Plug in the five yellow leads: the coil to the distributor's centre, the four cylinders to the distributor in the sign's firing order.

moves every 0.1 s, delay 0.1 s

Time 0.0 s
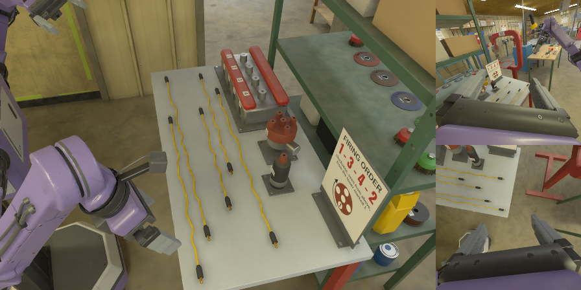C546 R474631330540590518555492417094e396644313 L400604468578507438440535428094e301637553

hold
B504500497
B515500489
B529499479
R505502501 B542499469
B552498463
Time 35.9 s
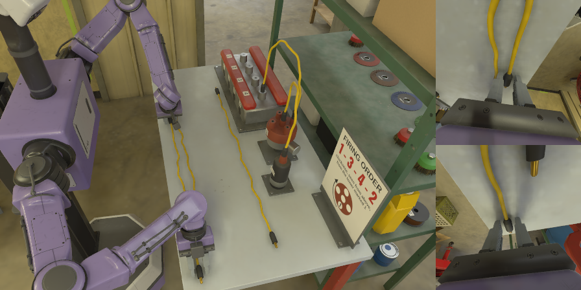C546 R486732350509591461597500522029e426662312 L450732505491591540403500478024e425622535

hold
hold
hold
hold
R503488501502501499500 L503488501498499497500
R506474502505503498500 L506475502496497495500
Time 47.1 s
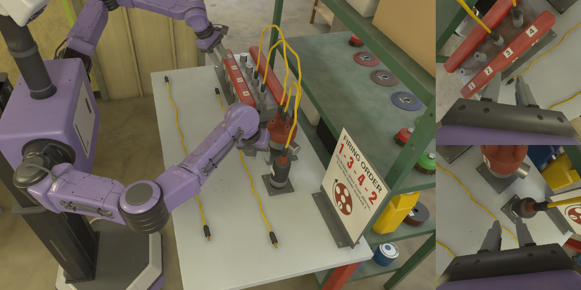C546 R533698426533592519591473469033e461651352 L502685541542591505441531425033e398627559

R505514458481489508500 L497530508513514518500
R505513458481489508500 L496530507513514518500
R506513458481489508500 L496530506512514517500
R506513458481488508500 L496530506512514517500
R506514458481488508500 L496529505512514517500
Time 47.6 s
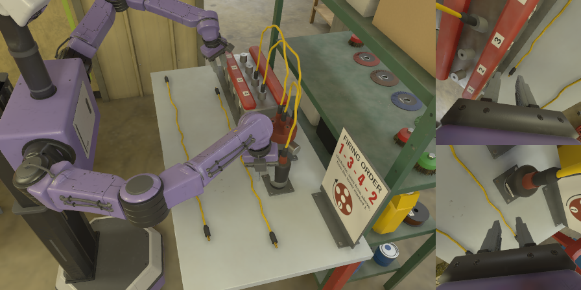C546 R535704410522598499597478490033e461648354 L501697544520597515421525443033e409626552

R506514458481488508500 L496529505512514518500
R506515459481489508500 L496529505512514518500
R505516459481489508500 L496529505512514518500
R505518461481488508500 L496528505512514518500
R505520463482489508500 L497528504512514517500
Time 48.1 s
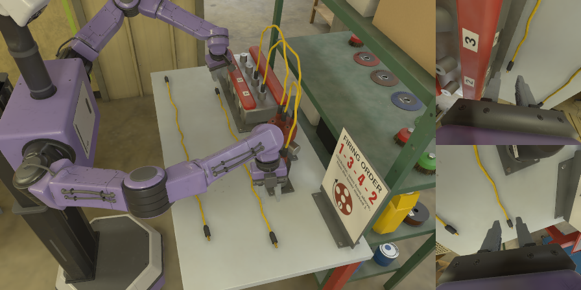C546 R538709394513596477599489510033e462647359 L499708546501596528408512463033e421627544

R504523470486491506500 L498526504509510512500
R503524478490494504500 L499524502506506507500
R502519487 L499517502
R501511494497498501500 L498510501501501501500
R500504498
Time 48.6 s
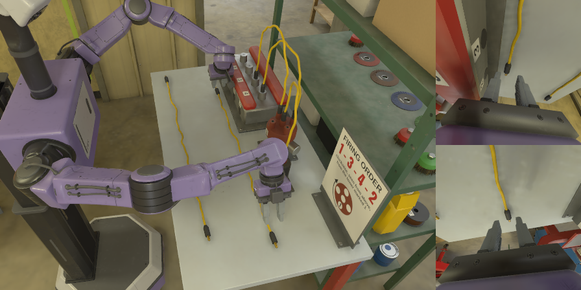C546 R540718382510592461597499523033e463650362 L499718547490591539403500475033e429631537

hold
L500500500
hold
R500502499500500500496 L500501500
R501509496 L499509503
